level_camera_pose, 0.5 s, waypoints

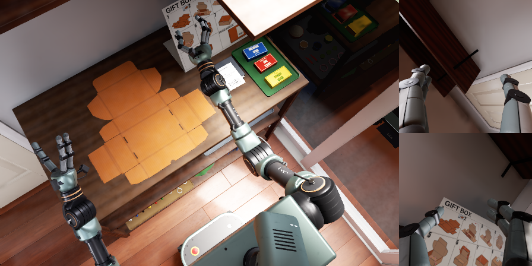R -33 936 758, -38 -22 90, 79 -58 19, 80, tips 0 -49 145, 12 48 147, -12 48 147. L -433 859 282, -32 -51 80, -81 58 4, 126, tips 0 75 145, 12 -73 147, -12 -73 147. Base. Camera 2089, 1 94 34, 100 -1 0
R492734440462478590579442519080t500500500i500500500m500500500 L392715321468449580419558504126t500500500i500500500m500500500 B500500500

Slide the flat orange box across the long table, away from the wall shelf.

R489751438457501590581457540080 L380721323440474576452587492126
